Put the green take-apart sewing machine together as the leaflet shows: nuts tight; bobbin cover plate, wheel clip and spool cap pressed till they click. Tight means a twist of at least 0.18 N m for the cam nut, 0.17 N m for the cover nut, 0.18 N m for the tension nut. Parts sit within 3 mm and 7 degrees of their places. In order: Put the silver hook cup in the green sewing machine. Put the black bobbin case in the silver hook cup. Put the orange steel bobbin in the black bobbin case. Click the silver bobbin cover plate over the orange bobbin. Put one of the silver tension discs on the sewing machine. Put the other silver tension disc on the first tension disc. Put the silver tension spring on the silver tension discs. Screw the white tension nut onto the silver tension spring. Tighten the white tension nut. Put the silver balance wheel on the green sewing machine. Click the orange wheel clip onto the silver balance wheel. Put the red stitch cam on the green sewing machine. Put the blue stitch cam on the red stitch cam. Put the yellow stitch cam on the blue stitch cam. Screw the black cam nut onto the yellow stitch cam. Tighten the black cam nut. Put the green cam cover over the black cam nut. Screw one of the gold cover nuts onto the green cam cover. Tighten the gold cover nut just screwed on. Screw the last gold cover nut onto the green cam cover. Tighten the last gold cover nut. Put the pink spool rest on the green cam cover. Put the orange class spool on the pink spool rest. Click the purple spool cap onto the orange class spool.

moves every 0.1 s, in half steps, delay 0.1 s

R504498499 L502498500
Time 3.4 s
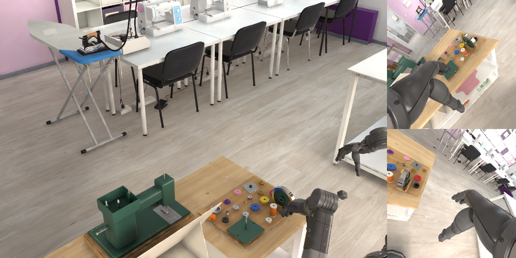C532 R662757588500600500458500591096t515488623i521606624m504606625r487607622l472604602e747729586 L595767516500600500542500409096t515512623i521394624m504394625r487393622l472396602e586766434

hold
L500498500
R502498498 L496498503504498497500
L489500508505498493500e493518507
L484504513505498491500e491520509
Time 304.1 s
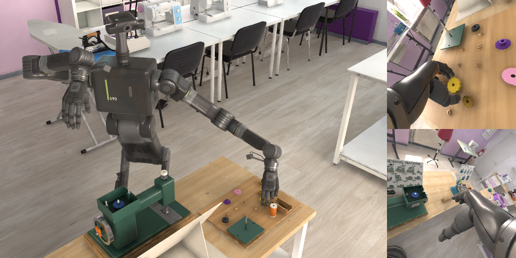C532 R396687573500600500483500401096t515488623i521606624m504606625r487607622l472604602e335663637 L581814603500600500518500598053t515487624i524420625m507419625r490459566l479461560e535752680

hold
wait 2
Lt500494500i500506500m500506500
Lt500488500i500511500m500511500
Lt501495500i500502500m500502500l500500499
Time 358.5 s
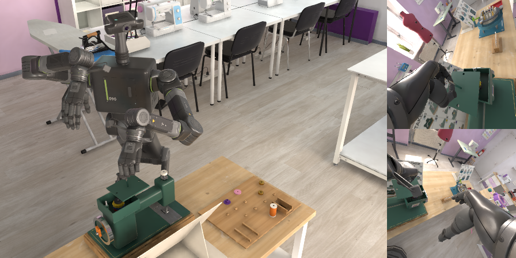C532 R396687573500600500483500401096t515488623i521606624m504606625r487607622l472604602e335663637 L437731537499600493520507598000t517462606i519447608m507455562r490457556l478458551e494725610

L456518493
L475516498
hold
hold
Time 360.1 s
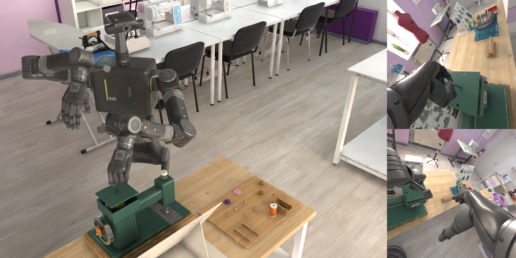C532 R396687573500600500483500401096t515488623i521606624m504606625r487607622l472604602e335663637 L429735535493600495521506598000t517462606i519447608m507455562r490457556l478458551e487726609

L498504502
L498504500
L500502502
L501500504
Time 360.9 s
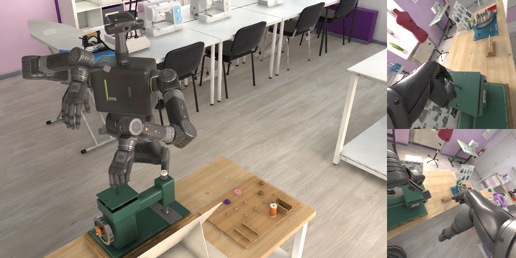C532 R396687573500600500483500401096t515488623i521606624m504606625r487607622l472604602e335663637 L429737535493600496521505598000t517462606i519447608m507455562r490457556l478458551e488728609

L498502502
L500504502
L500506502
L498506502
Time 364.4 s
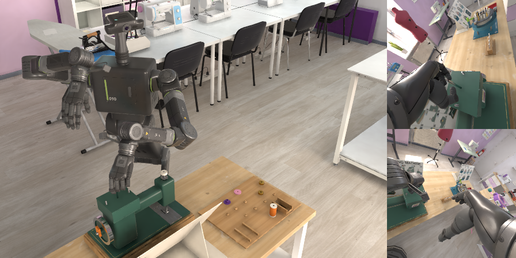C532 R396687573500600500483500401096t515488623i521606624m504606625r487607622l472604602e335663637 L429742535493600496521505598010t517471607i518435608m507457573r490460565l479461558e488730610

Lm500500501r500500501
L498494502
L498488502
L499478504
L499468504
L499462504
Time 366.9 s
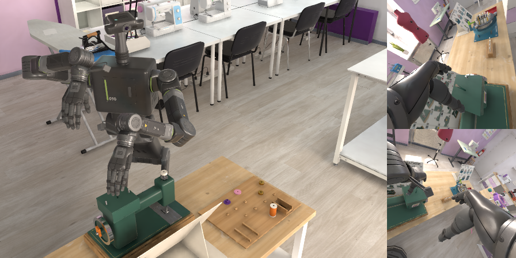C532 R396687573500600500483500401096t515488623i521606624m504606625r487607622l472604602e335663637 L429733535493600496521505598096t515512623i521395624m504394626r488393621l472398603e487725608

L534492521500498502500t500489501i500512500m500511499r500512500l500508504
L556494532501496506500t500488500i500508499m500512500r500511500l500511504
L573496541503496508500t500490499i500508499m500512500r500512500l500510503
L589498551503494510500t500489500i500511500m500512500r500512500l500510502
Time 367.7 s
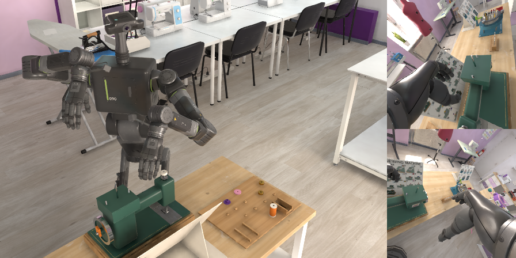C532 R396687573500600500483500401096t515488623i521606624m504606625r487607622l472604602e335663637 L456732551484599498514504599047t515485624i521423625m504423625r488422622l472423609e509732620

L598510572508490511500t500498500i500504500m500504500r500504500l500502500e594502583
L598516572508490511500t500497500e591498593
L596518570508488511500
L590522571507488509500t500490498i500505499m500503499
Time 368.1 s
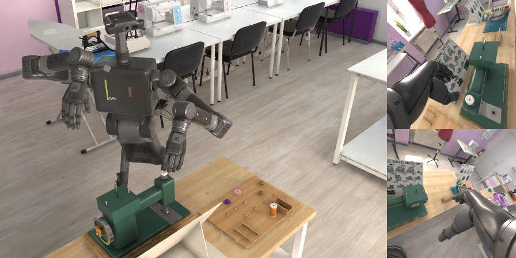C532 R396687573500600500483500401096t515488623i521606624m504606625r487607622l472604602e335663637 L476735565476597501507501600036t515479624i521428625m504428625r488428622l472426609e528734636

L585524568507490507500t500498500i500501500m500501500
L579528567507490503500t500501500i500499500e541508597
L577532567506490501500m500499501e513542583
L579540569508490501500
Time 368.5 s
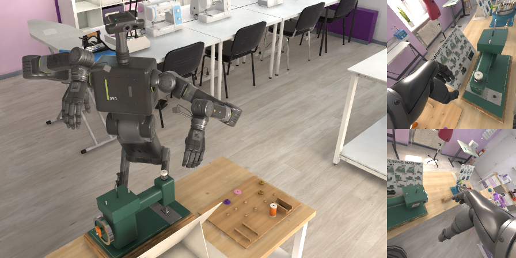C532 R396687573500600500483500401096t515488623i521606624m504606625r487607622l472604602e335663637 L493740578472596502499497600032t515476624i521429625m504429625r488428622l472426609e541732658

L583546568508488499500e495554588
L583550568505488495500e487554587
L584554570505488493500
L583558568505488491500
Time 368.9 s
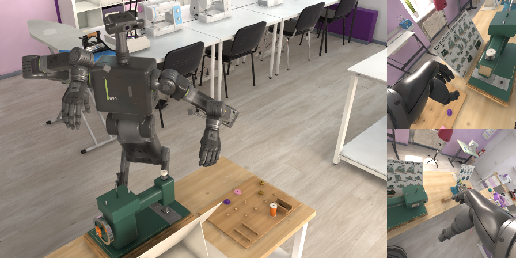C532 R396687573500600500483500401096t515488623i521606624m504606625r487607622l472604602e335663637 L507748590472596503492494600034t515478624i521428625m504429626r488428622l472426609e540744675

L581562566504488489500
L580564562504488487500
L580566562504488485500
L580568559502488486500
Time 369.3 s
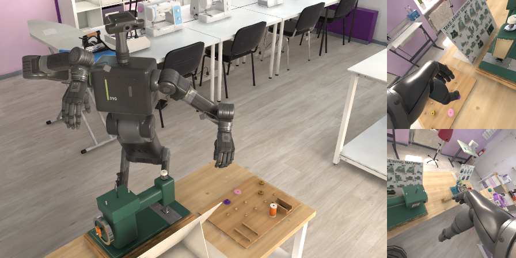C532 R396687573500600500483500401096t515488623i521606624m504606625r487607622l472604602e335663637 L527762604479598503482493598034t515478624i521428625m504429626r488428622l472426609e534754691

L578568557500488486500
L579570555500490484500
L581568554500490484500
L583568550500490484500
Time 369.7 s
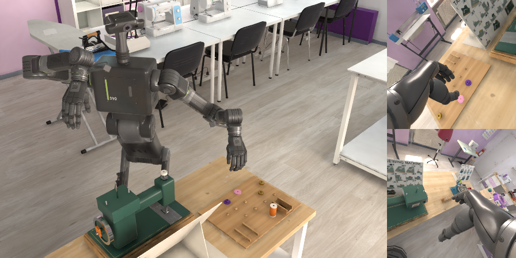C532 R396687573500600500483500401096t515488623i521606624m504606625r487607622l472604602e335663637 L543776615488599501474496597034t515478624i521428625m504429626r488428622l472426609e526759705

L580568548500490486500
L582570546500492486500
L584570546498492488500
L584568544499496492500
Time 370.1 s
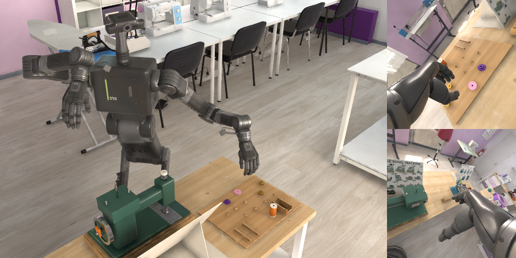C532 R396687573500600500483500401096t515488623i521606624m504606625r487607622l472604602e335663637 L560790625497600501468499595034t515478624i521428625m504429626r488428622l472426609e520761713

L583566542499498496500
L575560537
L565552530
L548542521
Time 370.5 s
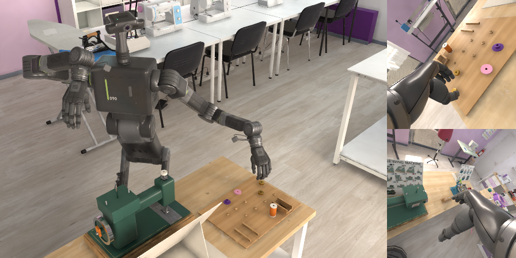C532 R397687573500600500483500401096t515488623i521606624m504606625r487607622l472604602e335663637 L577803633499600500467500594034t515478624i521428625m504429626r488428622l472426609e520761714

L528534512
L509522505
hold
L498500498
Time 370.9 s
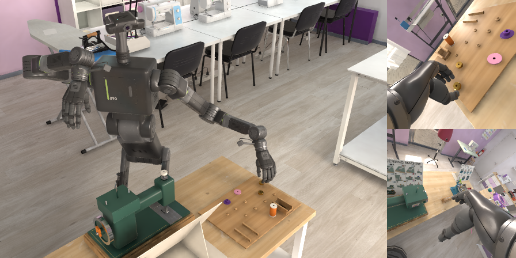C532 R396687573500600500483500401096t515488623i521606624m504606625r487607622l472604602e335663637 L582810635500600500467500594034t515478624i521428625m504429626r488428622l472426609e521761712

hold
hold
L498498500
hold
L498498498
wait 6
L498506500
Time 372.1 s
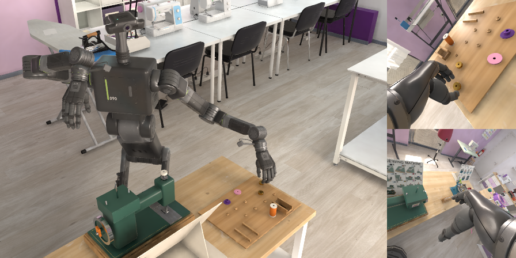C532 R396687573500600500483500401096t515488623i521606624m504606625r487607622l472604602e335663637 L582810635500600500467500594034t515478624i521428625m504429626r488428622l472426609e521761712

L498514498
L498520498
L500518498
L498516500
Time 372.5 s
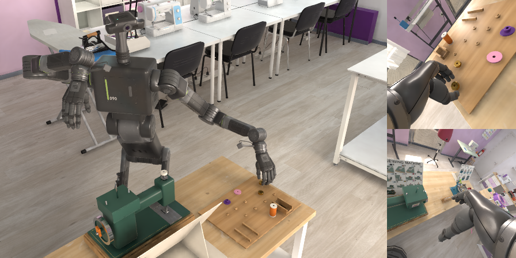C532 R396687573500600500483500401096t515488623i521606624m504606625r487607622l472604602e335663637 L582813635500600500467500594034t515478624i521428625m504429626r488428622l472426609e520762711

L498510500
L498506500
hold
hold
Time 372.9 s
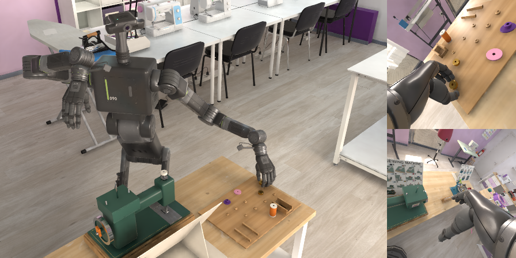C532 R396687573500600500483500401096t515488623i521606624m504606625r487607622l472604602e335663637 L582815635500600500467500594034t515478624i521428625m504429626r488428622l472426609e520763711

hold
Lt500495500i500505500m500506499r500506500l500505500
Lt500489500i500510500r500511500l500510500
Li500510500m500506500r500505500l500505500
Lt500496500i500505500m500504500r500505500l500505500
Lt500502500i500499500m500504500l500503500
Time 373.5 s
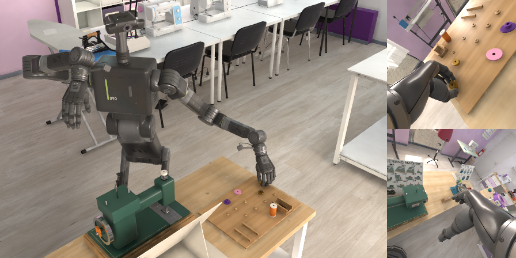C532 R396687573500600500483500401096t515488623i521606624m504606625r487607622l472604602e335663637 L582815635500600500467500594020t515470624i521436625m504434625r488436622l472434609e520763711

Lt500497499i500503499m500500499r500505500l500506500
Lt501489497i499506498m500500499
Lt501486496i499507498m500500499
Lt501493498i500504499
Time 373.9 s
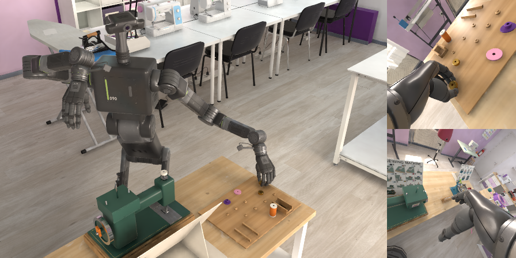C532 R396687573500600500483500401096t515488623i521606624m504606625r487607622l472604602e335663637 L582815635500600500467500594019t515470624i521436625m504436625r488440622l472439609e520763711

Lt501493499i500506499m500502500
Lt501492498i500507498m500503499
Lt501491497i499508498
Lt501489497i499508498m500504499r500501500
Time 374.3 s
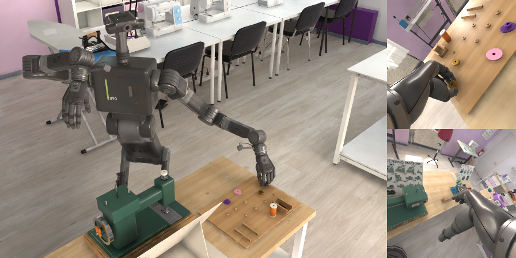C532 R396687573500600500483500401096t515488623i521606624m504606625r487607622l472604602e335663637 L582815635500600500467500594018t515469624i521436626m504435625r488441622l472439609e520763711

L498494498
L495482497
L489468494
L473458480
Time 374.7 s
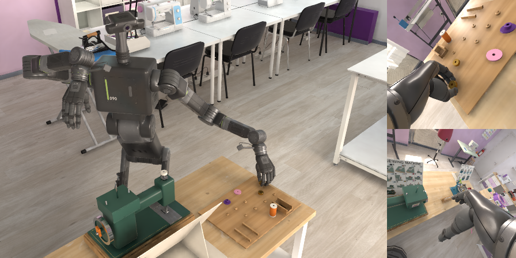C532 R396687573500600500483500401096t515488623i521606624m504606625r487607622l472604602e335663637 L582815635500600500467500594017t515468624i521437626m504436625r488442622l472439609e520762711

L452454465498500502500
L437448447499502504500
L431444434497504505500
L430440426497504507500t501488497i500509498
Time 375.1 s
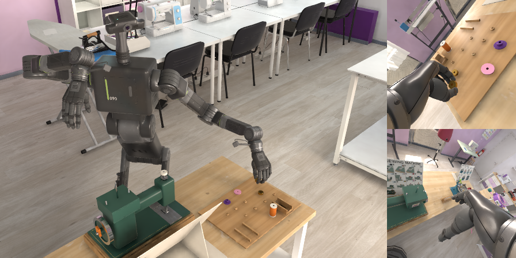C532 R396687574500600500483500401096t515488623i521606624m504606625r487607622l472604602e335663637 L574806629499600499467500594017t515468624i521437626m504436625r488442622l472439609e519763712

L430440424497504507500t501490497i500508498
L432440426497504507500t501489497i500509497
L432440424495506507500t500490497i499508497
L433438421495506509500t501489497
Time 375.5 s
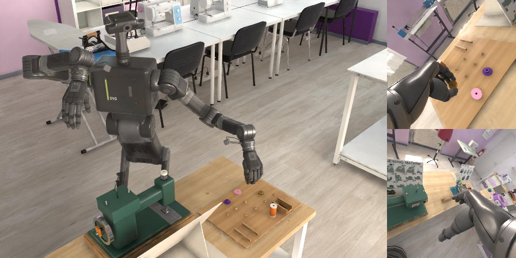C532 R396687573500600500483500401096t515488623i521606624m504606625r487607622l472604602e335663637 L561795614495600497470501595017t515468624i522437626m504436625r488442622l472439609e522763705

L433438421497504509500t501491497i499507498m500503499
L433440421497504507500t501490497
L434442423495504507500
L434442423495504507500
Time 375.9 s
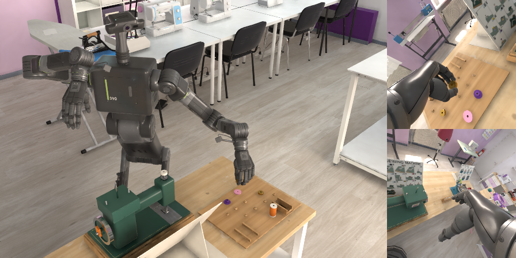C532 R396687573500600500483500401096t515488623i521606624m504606625r487607622l472604602e335663637 L547783598489599495473502596017t515469624i521437626m504436625r488442622l472439609e526762694

L431440422497504507500
L431440422497504505500
L432442424497502505500
L430442424497502505500i500508498
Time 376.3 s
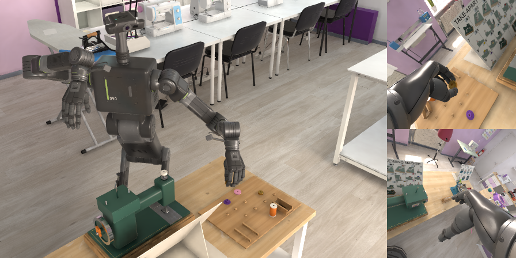C532 R396687573500600500483500401096t515488623i521606624m504606625r487607622l472604602e335663637 L534772582485599493475503597017t515469624i521437626m504436625r488442622l472439609e530758679

L428444424499502504500t501488497i500509498
L428444426t502486496i499510497m500504499
L426444426t502484495i499511496
L424444427t502485495i499510496e471478405
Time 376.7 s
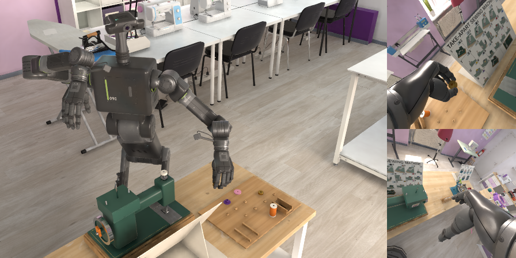C532 R396687573500600500483500401096t515488623i521606624m504606625r487607622l472604602e335663637 L522762568483598493476503597017t515468624i522437626m504436625r488442622l472439609e530752661

L420446427t502486496e459480403
L418446430t501489497i499508498e449478405
L419446432500498498500
L415450434499498496500t501490498m501503499
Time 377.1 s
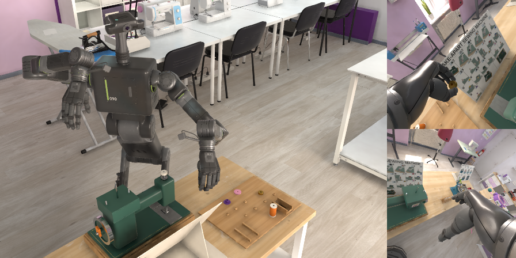C532 R396687573500600500483500401096t515488623i521606624m504606625r487607622l472604602e335663637 L505751551483598493476503597017t515468624i521437625m504436625r488442622l472439609e523747642

L411452435499498494500
L410454439501498494500t502489497
L406454440501496494500t501491497i500507498
L402458444501496494500m500502499
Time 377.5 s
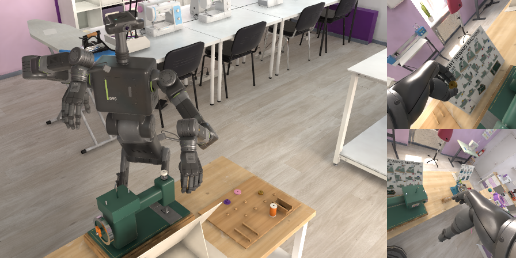C532 R396687573500600500483500401096t515488623i521606624m504606625r487607622l472604602e335663637 L488742538486599494475502597017t515469625i521437626m504436625r488442622l472439609e510740625

L397462449501496494500
L394468456503496493500t501489497i499508498m500503499
L391472460503496493500t502487496i499509497m500504498
L388478469503494493500t502486496i499510497
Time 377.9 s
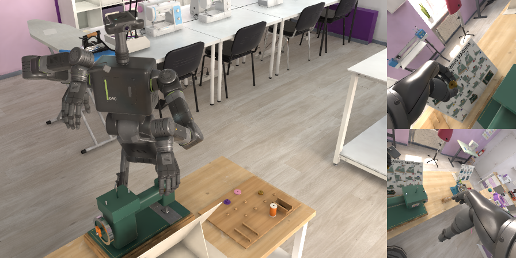C532 R396687573500600500483500401096t515488623i521606624m504606625r487607622l472604602e335663637 L468735527491599496472501596017t515469624i521437626m504436625r488442622l472439609e493731612

L383484478501494492500t502485496m500505499r500501500l500501500
L381494490501496492500i500511497
L381504500501496494500t501490497i500508497m500503499
L385514514503496495500t501491498
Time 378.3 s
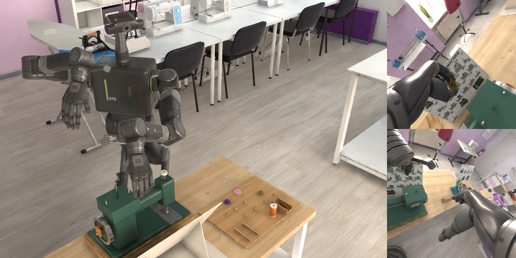C532 R396687573500600500483500401096t515488623i521606624m504606625r487607622l472604602e335663637 L446732521496600498469501595017t515468624i521437626m504436626r488442622l472440609e474723606

L392522523503496495500t501492498i499507498
L409530528501498496500
L430534529499498496500t501490497
L457534525
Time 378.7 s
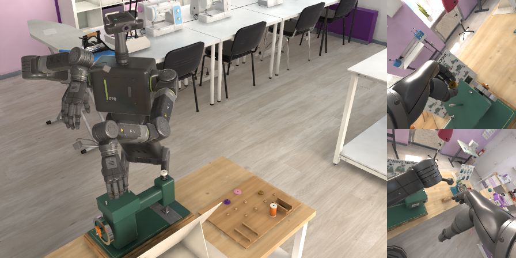C532 R396687573500600500483500401096t515488623i521606624m504606625r487607622l472604602e335663637 L424737524499600500467500594017t515469624i521438626m504437625r488443622l472440609e459721606

L476528516500500500500t501491498m500502500
L493518509
L499506504
hold
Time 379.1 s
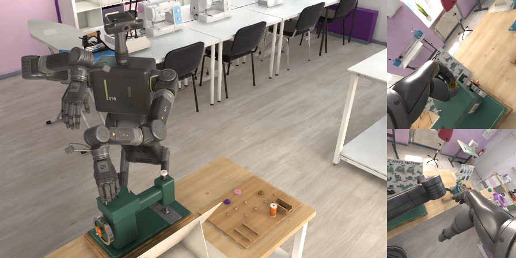C532 R396687573500600500483500401096t515488623i521606624m504606625r487607622l472604602e335663637 L418743528500600500466500594017t515469624i521438626m504436626r488443622l472440609e456725608

Lt501492498i499506498
Lt501493498
hold
Lt501494498m501502499
